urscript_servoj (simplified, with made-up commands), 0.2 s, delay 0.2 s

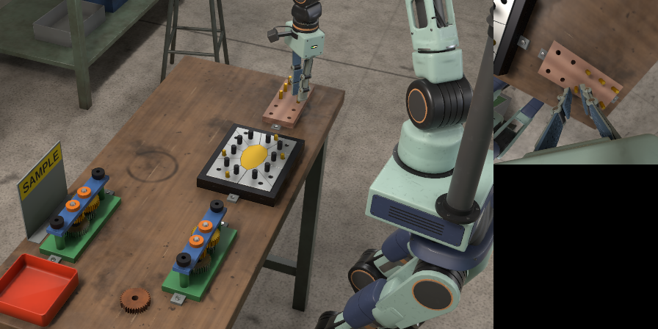R joints 41 25 19 114 -12 42 -71, 426 -180 56, 0 0 -100, 84 -55 0, 21. Torso joints 346. Base. Camera -248 1374 1126, 37 -70 -62, -87 -49 3
servoj([0.7084, 0.4416, 0.3326, 1.9949, -0.2027, 0.7397, -1.2452])
rq_move(216)
set_torso([0.346])
set_base([0.000, 0.000, 0.0000])

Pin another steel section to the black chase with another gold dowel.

servoj([0.7048, 0.4494, 0.3287, 2.0005, -0.2080, 0.7243, -1.2404])
